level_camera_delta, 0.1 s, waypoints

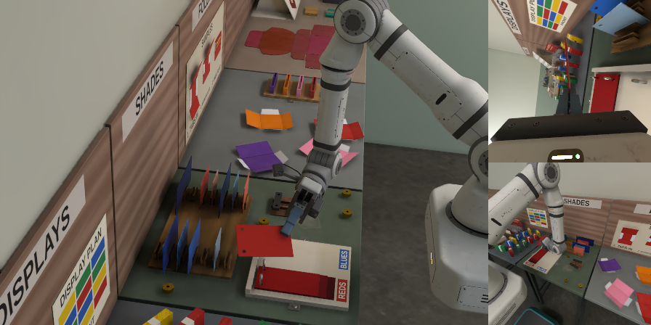R 140 940 1296, -43 32 -85, -15 90 42, 2. Base. Camera 1067, 3 51 86, 100 -5 0

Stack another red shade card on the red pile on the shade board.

R529519489483517486498 B500500500
